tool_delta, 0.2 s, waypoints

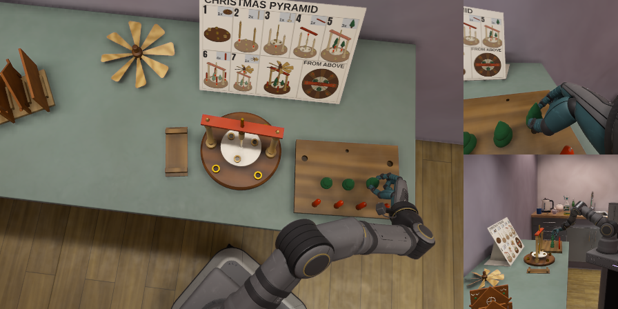R 376 1114 236, -47 79 40, 65 1 76, 10, tips 13 23 104, 14 55 105, 5 37 56. Base. Camera 1192, -1 96 27, 100 1 0

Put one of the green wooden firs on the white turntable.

R540489478500500499490t502515496i501486495m500500499
